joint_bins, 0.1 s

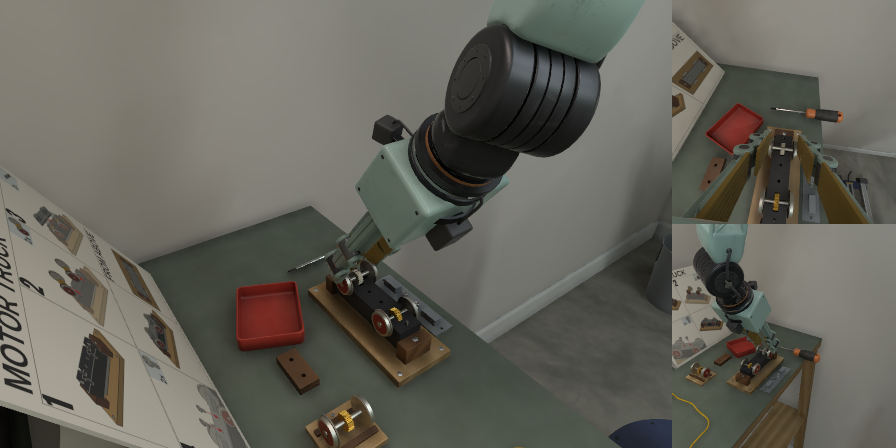R joints 24 46 116 93 -31 148, 656 -472 91, 0 -57 -82, -100 0 0, 51. Torso joints 217. Camera 976 -64 477, -48 -69 -54, -82 57 0

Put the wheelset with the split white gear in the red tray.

128 125 127 134 128 121 60 128
